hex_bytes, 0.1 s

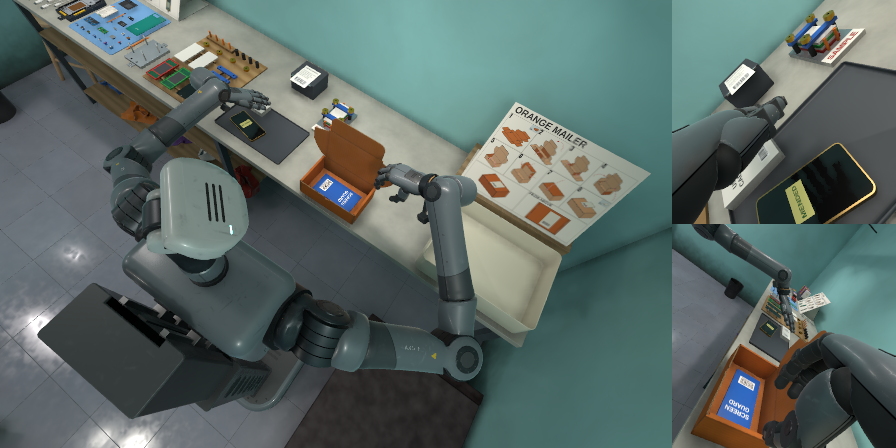R 219 742 476, -17 97 19, -69 -25 67, 35, tips 17 21 124, 26 73 125, 6 73 125, -15 73 121. L -255 912 891, 1 100 0, -74 1 -67, 29, tips 60 -102 75, 33 -142 97, 6 -153 102, -22 -145 97. Base. Camera 1775, 9 89 44, 100 -10 0

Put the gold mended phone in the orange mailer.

800800800800800800A0F8008008008008008008008008008008008008008008008008008006327C49828DB7F288C8618008AD86180D876863800800800
